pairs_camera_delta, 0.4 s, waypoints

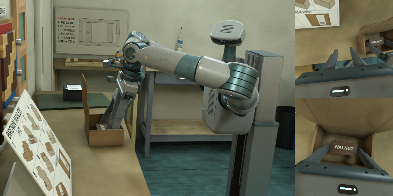R -180 123 1517, -50 86 10, -25 -26 93, 122. L -113 81 1260, -30 89 34, -23 -42 88, 50. Base. Camera 551, 6 -97 -25

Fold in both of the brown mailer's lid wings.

R: position x=+5 y=-55 z=-2 rotation rx=-0.3 ry=-4.5 rz=-1.2 | L: position x=-10 y=-5 z=+3 rotation rx=-3.0 ry=+12.5 rz=+0.2 grip=+10 | base forward=+0 left=+0 turn_left=+0.0
